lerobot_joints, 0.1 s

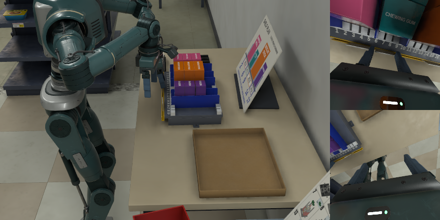R joints 106 84 -94 131 -81 98 -117, 316 -327 1102, 0 0 -100, -26 -97 0, 102. L joints 70 28 -95 115 56 -84 87, 383 58 918, 20 -1 -98, -5 -100 0, 59. Torso joints 479. Base. Camera 261 -1657 1797, 6 86 -51, 100 -9 -3
{"right_j1.pos": 105.6, "right_j2.pos": 83.7, "right_j3.pos": -93.9, "right_j4.pos": 131.2, "right_j5.pos": -80.9, "right_j6.pos": 97.5, "right_j7.pos": -117.1, "right_grip.pos": 92, "left_j1.pos": 70.0, "left_j2.pos": 28.1, "left_j3.pos": -94.6, "left_j4.pos": 114.9, "left_j5.pos": 56.4, "left_j6.pos": -84.3, "left_j7.pos": 86.9, "left_grip.pos": 53, "t1.pos": 478.6, "forward.pos": 0.0, "left.pos": 0.0, "turn_left.pos": 0.0}

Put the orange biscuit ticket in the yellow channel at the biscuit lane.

{"right_j1.pos": 105.6, "right_j2.pos": 83.6, "right_j3.pos": -93.9, "right_j4.pos": 131.3, "right_j5.pos": -80.9, "right_j6.pos": 97.5, "right_j7.pos": -116.9, "right_grip.pos": 92, "left_j1.pos": 72.5, "left_j2.pos": 31.5, "left_j3.pos": -93.8, "left_j4.pos": 117.8, "left_j5.pos": 59.2, "left_j6.pos": -84.7, "left_j7.pos": 85.8, "left_grip.pos": 53, "t1.pos": 478.9, "forward.pos": 0.2, "left.pos": -0.2, "turn_left.pos": 0.0}
